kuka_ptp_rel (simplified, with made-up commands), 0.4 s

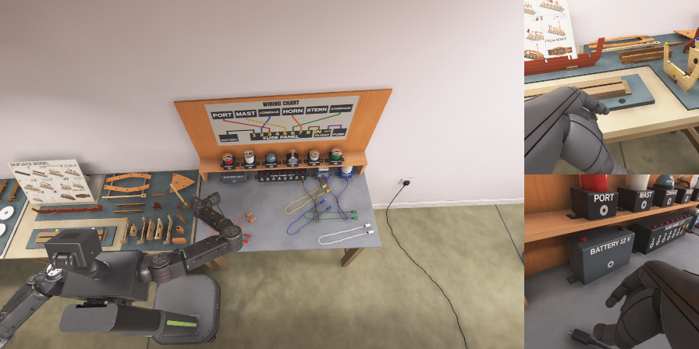R joints 58 65 -87 112 14 -66 144, 542 -309 88, 50 28 -82, 50 -87 0, 12, tips 12 22 105, 13 57 105, 5 36 62, -8 34 56, -18 32 50. L joints 89 143 -133 123 131 -30 -43, 175 391 77, 10 -57 -82, -99 -17 0, 60, tips 13 11 103, 13 -88 104, 5 -37 63, -8 -34 55, -18 -32 50. Torso joints 752. Base. Camera -168 -675 1538, 50 4 -87, -2 -100 -6

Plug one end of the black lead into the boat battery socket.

R: PTP_REL {A1 0.01, A2 -0.07, A3 0.00, A4 -0.08, A5 0.03, A6 0.00, A7 -0.04}
R: GRIP(12.6)
L: PTP_REL {A1 0.02, A2 -0.09, A3 -0.01, A4 -0.04, A5 0.00, A6 0.03, A7 0.05}
L: GRIP(60.3)
SET_base({forward 0.2, left 34.4, turn_left -0.01})
